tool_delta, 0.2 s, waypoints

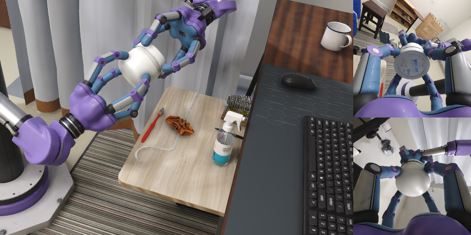R -54 570 811, 66 -34 67, -48 -88 2, 86, tips 0 -51 178, 54 0 178, 0 54 178, -51 0 178. L -8 545 861, -66 32 -68, -26 -95 -19, 91, tips 0 55 179, 55 0 178, 0 -56 179, -54 0 178. Camera 849, 6 65 76, 100 -10 0

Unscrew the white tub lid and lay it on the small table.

R500501500500500500485t500526490i462502486m504462485r534499487 L500499495500500500485t500474491i465502487m499537486r534500488
